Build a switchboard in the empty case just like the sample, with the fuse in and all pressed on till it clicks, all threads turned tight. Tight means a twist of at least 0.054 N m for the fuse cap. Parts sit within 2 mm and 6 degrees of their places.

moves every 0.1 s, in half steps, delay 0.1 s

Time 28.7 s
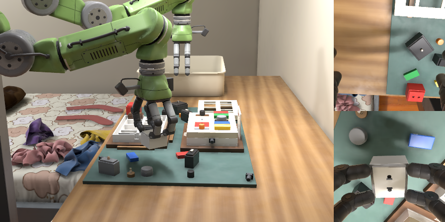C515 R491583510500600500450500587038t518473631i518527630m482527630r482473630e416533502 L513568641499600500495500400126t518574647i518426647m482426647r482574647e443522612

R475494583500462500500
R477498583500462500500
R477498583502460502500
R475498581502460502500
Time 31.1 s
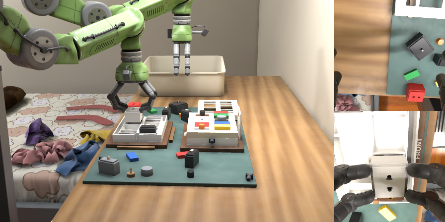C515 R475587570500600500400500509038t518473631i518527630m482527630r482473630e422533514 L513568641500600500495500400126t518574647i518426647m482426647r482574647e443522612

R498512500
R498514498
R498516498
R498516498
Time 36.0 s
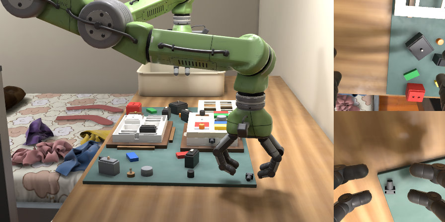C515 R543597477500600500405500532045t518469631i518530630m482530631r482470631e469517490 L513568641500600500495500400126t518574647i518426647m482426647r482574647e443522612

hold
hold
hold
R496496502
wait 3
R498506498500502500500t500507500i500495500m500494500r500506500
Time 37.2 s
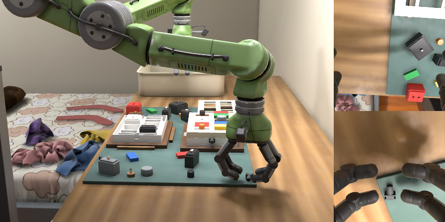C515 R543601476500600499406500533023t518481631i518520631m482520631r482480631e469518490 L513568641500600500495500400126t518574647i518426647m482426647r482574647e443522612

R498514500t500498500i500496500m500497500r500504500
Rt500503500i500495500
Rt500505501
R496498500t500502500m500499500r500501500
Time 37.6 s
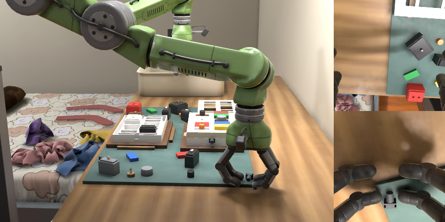C515 R543604476500600499406500533022t518479630i518517630m482517630r482483630e470518490 L513568641500600500495500400126t518574647i518426647m482426647r482574647e443522612

Rt500504498i500494497m500493497r500506497
Rt500499500i500500501m500499500r500501500
Rt500502499i500497499m500496499r500504499
Rt500504501i500498502m500498502r500503502
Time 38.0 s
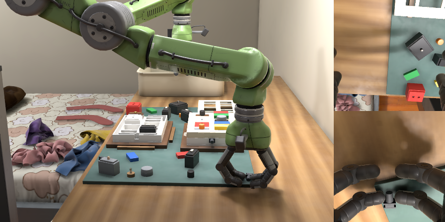C515 R542604477500600499406500533016t518482630i518515630m482514629r482486629e470518490 L513568641500600500495500400126t518574647i518426647m482426647r482574647e443522612

Ri500496501m500496501r500504501
Rt500505501i500496501m500496501r500504501
Rt500504500i500495500m500495500r500505500
Rt500504500i500495500m500500499r500501500
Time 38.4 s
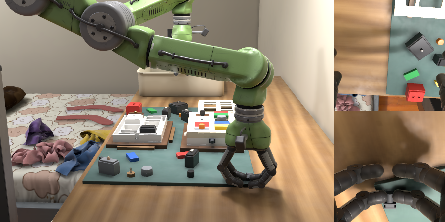C515 R542604477500600499406500533007t518488631i518511631m482511631r482490631e470518490 L513568641500600500495500400126t518574647i518426647m482426647r482574647e443522612

Rt500504500i500495500m500500499r500500499
Rt500504500i500495500
R498498500t500504500
R498494500t500502500i500499500
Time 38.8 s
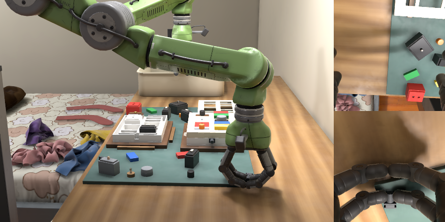C515 R542604477500600499406500533000t518492631i518506631m482511631r482489631e470518490 L513568641500600500495500400126t518574647i518426647m482426647r482574647e443522612

R498488500t500501498i500497497m500497498r500504498
R498480498t500502498i500496497m500496498r500505498
R496468500
R489442507t500502499m500496499
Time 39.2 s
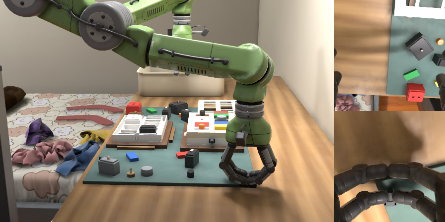C515 R542601476500600499406500533000t518493630i518505630m482511630r482490630e469518490 L513568641499600500495500400126t518574647i518426647m482426647r482574647e443522612

R474424519500498500500
R450440542498494502500
R427472563496492502500
R414494574496490504500r500501500
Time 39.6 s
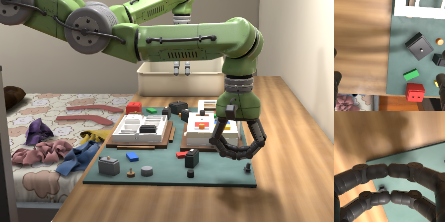C515 R536589482500600498405501531000t518493630i518505630m482508630r482493629e461520493 L513568641499600500495500400126t518574647i518426647m482426647r482574647e443522612

R412498574496490504500
R414500574496490502500t500501499
R412502574496490502500
R412502574496490504500
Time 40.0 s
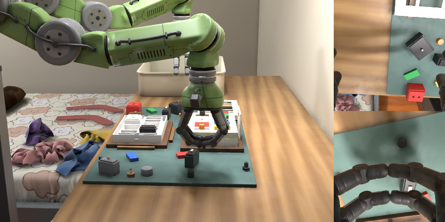C515 R518588498500600495403501524000t518492630i518505630m482508630r482493629e443527500 L513568641499600500495500400126t518574647i518426647m482426647r482574647e443522612

R412502574496490504500
R412502576496490502500
R412502574496490502500
R412502574496490502500
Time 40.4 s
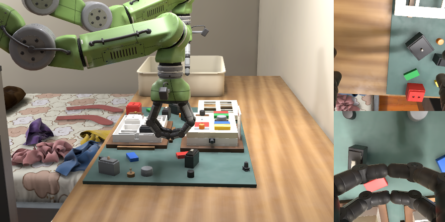C515 R500588513500600492401501517000t518492630i518505630m482508630r482493629e426530504 L513568641499600500495500400126t518574647i518426647m482426647r482574647e444522612

R414502574496490502500
R419502570496492502500
R428504560496492502500
R452514538
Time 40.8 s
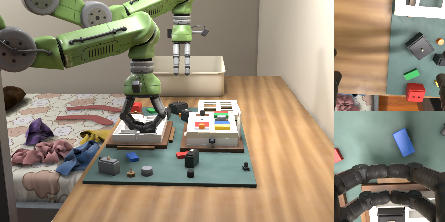C515 R483588528500599488401501511000t518492630i518505630m482508630r482493629e414531503 L513568641499600500495500400126t518574647i518426647m482426647r482574647e444522612

R478524517
R493520505
Rt500501499
hold
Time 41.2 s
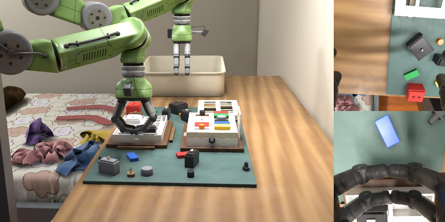C515 R479592532499599487400500509000t518492630i518505630m482508630r482493629e412532502 L513568641499600500495500400126t518574647i518426647m482426647r482574647e444522612

hold
R502486496i500498499
R511474491502506500500t500498500i500502499m500502500r500498500
R537480474504520500500t500493500i500509500m500507501r500493501
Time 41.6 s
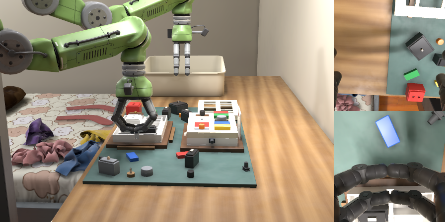C515 R479590532499599488400500509000t518492630i518505630m482508630r482493629e412532502 L513568641500600500495500400126t518574647i518426647m482426647r482574647e444522612

R568492458506536499500t500490500i500513500m500510501r500489501
R586498446508544499500i500512501
R592498443510548497500
R590498441507548495500
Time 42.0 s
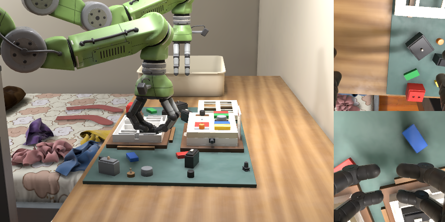C515 R494588523497600494406499534019t518482630i518517630m482517631r482484630e420532505 L513568641500600500495500400126t518574647i518426647m482426647r482574647e444522612

R590498441507548493500i500501500
R590498443507548493500i500499500
R590498443505548491500i500499500
R590498443505548491500
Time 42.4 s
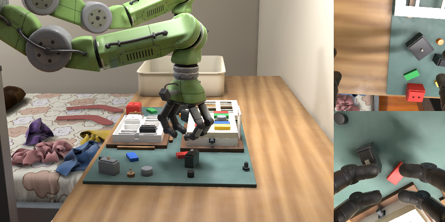C515 R513588512499600500424499565021t518481630i518518631m482518631r482482630e435531504 L513568641500600500495500400126t518574647i518426647m482426647r482574647e443522612

R590498443505550491500
R590498443505550491500
R586502446503546490500
R566518458503536490500
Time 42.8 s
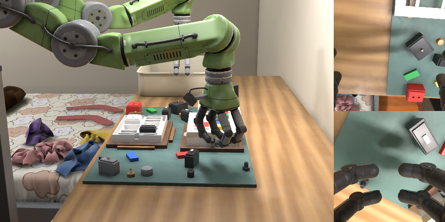C515 R533589500504600503451499587020t518481630i518518631m482518631r482482630e451528500 L513568641500600500495500400126t518574647i518426647m482426647r482574647e443522612

R543536473501524492500
R521542488500512496500
R506536495
R498520500
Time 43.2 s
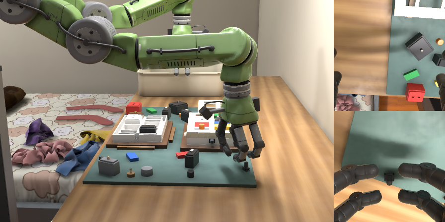C515 R541596495507600503465499594020t518481630i518518631m482518631r482482630e460526497 L513568641500600500495500400126t518574647i518426647m482426647r482574647e443522612

R496508500
R496500502500500498500
hold
hold
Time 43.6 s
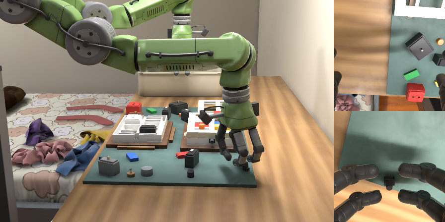C515 R541597495508600503465500594020t518481630i518518631m482518631r482482630e459527498 L513568641500600500495500400126t518574647i518426647m482426647r482574647e443522612

R498508498500502500500t500502500i500499500m500499500r500501500
R498516498500504500500i500497499m500497499r500503499
R498520498i500499500m500499500r500501500
R498516500t500501500i500497499m500497499r500503499
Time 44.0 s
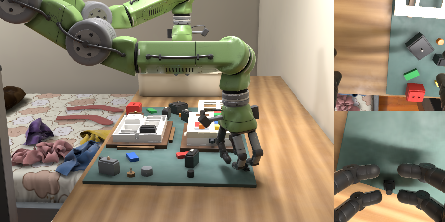C515 R541600495508600503466500594017t518483630i518516630m482516630r482484630e459527498 L513568641500600500495500400126t518574647i518426647m482426647r482574647e443522612

R498510500i500500501m500500501r500500501
hold
hold
Rm500501500r500499500
Rt500502501i500497500m500497500r500503500
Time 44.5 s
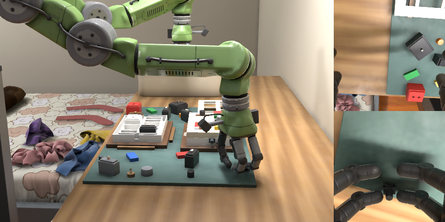C515 R541602495508600503466500594016t518484630i518516631m482516631r482484631e460527498 L513568641500600500495500400126t518574647i518426647m482426647r482574647e443522612

Rt500505501i500494500m500494500r500505500
Rr500505500
Rt500504500i500494500m500494500r500505500
Rt500504500i500494500m500494500r500505500
Ri500494499m500499499r500500499
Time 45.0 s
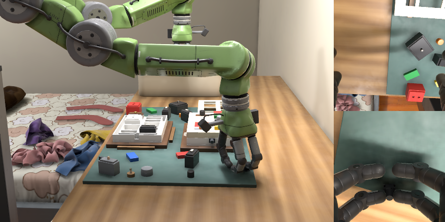C515 R541602495508600503466500594006t518489631i518510631m482511631r482488631e460527498 L513568641500600500495500400126t518574647i518426647m482426647r482574647e443522612

Rt500504500r500500499
Rt500504500
Rt500500499m500497499r500502499
Rt500501498i500496498m500495498r500505498
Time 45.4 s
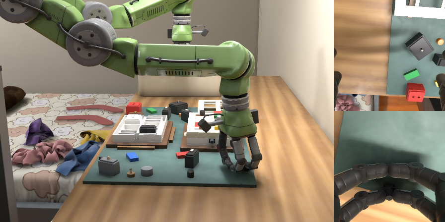C515 R541602495508600503466500594000t518493631i518506631m482511631r482488631e460527498 L513568641500600500495500400126t518574647i518426647m482426647r482574647e443522612

hold
R498490498500496500500i500497498
R498482496500488502500t500501499r500504498
R495482493498472504500
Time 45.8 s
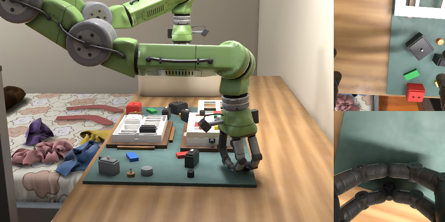C515 R541601495508600503466500594000t518492630i518505630m482510631r482489631e460527498 L513568641500600500495500400126t518574647i518426647m482426647r482574647e443522612

R493486491495454509500
R493490489491444511500
R493490489489440513500
R493492491487438514500
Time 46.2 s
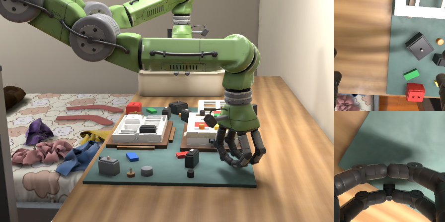C515 R540598493502600501440500580000t518492630i518505630m482510631r482489631e462524497 L513568641500600500495500400126t518574647i518426647m482426647r482574647e443522612

R493494493483440514500
R495494493479440512500
R495494493477442513500
R495494494473444509500
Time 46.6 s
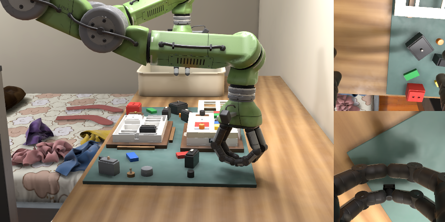C515 R539597491494599489411500547000t518492630i518505630m482510631r482489631e467520500 L513568641500600500495500400126t518574647i518426647m482426647r482574647e443522612

R494496497471444507500
R494498499466444506500
R494496499464446502500
R494496499464448498500
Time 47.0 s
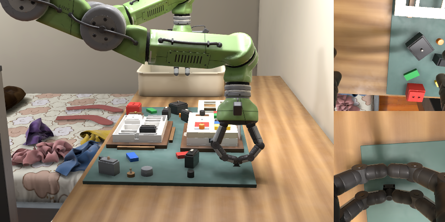C515 R539597489498594466400500507000t518492630i518505630m482510631r482489631e465521505 L513568641499600500495500400126t518574647i518426647m482426647r482574647e443522612

R494498499463448494500
R492500501461450490500
R490500501460450486500
R490502501462452482500
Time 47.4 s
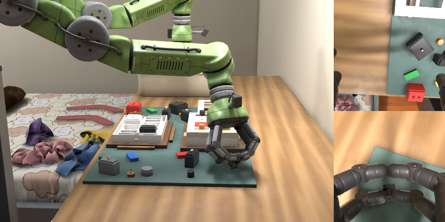C515 R538596489517582445405500470000t518492630i518505630m482510631r482489631e453528509 L513568641499600500495500400126t518574647i518426647m482426647r482574647e443522612

R492502501465454480500
R492504501474462483500
R494506501482474486500
R496510500491486491500
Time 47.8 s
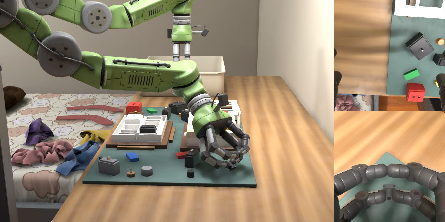C515 R538596489545564438419500441000t518492630i518505630m482510631r482489631e437536509 L513568641499600500495500400126t518574647i518426647m482426647r482574647e443522612

R498512498
R500508498
hold
hold
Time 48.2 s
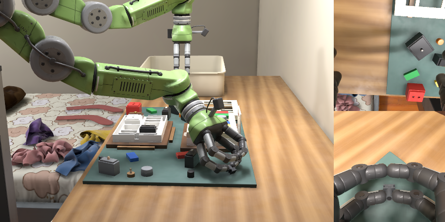C515 R538598489552559438423500436000t518492630i518505630m482510631r482489631e434538508 L513568641499600500495500400126t518574647i518426647m482426647r482574647e443522612

R496498498
hold
Rt500499499i500501499m500498498r500502498
Rt500495500i500507500m500503499r500498499
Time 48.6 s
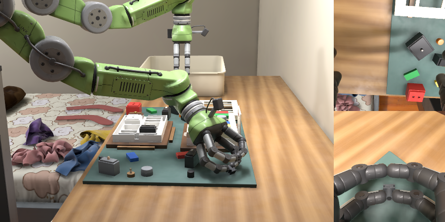C515 R538598489552559438423500436000t518492630i518505630m482510631r482489631e434538508 L513568641500600500495500400126t518574647i518426647m482426647r482574647e443522612

Rt500492501i500511501m500506500r500495500
Ri500510501m500506500r500495500
Rt500496500
hold
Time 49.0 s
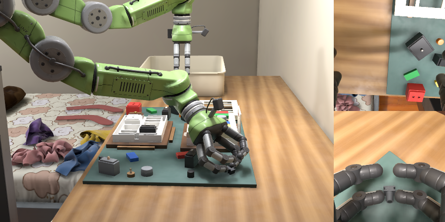C515 R538598489552559438423500436013t518485631i518514630m482515631r482485630e434538508 L513568641499600500495500400126t518574647i518426647m482426647r482574647e443522612

hold
hold
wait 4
R498488498
R498480500502500504500
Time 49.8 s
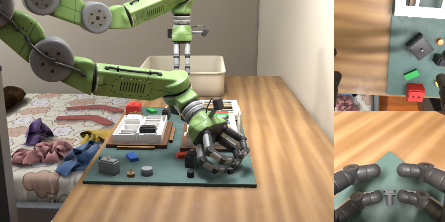C515 R538598489552559438423500436017t518483630i518516631m482517631r482483630e434538508 L513568641500600500495500400126t518574647i518426647m482426647r482574647e443522612

R496480502514500513500
R494488503527500521500
R493492505538500530500
R491496507544500535500
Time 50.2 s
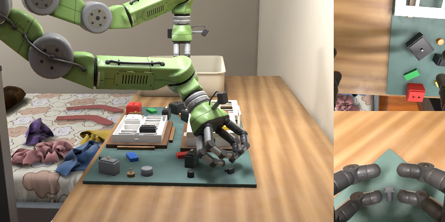C515 R537595490545572446423500436017t518483630i518516631m482517631r482483630e434536507 L513568641500600500495500400126t518574647i518426647m482426647r482574647e443522612

R491500511547500539500
R491500511547500539500
R489502511547500539500
R487504512547500539500
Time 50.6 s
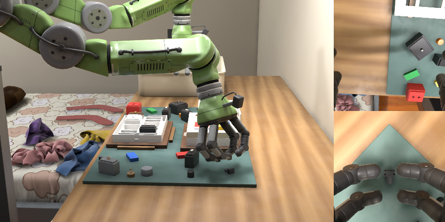C515 R535596493522594474423500436017t518483630i518516631m482517631r482483630e443530504 L513568641500600500495500400126t518574647i518426647m482426647r482574647e443522612

R487506512546500537500
R487504512542500533500
R491502507533500526500
R493500505522502518500
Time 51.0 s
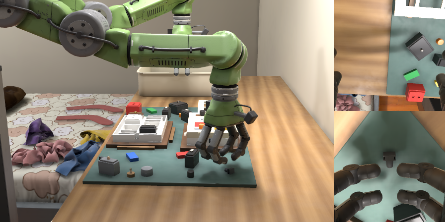C515 R532597497497600504424500436017t518483630i518516631m482517631r482483630e456522499 L513568641500600500495500400126t518574647i518426647m482426647r482574647e443522612

R494500503511502509500
hold
hold
R498500498496500498500
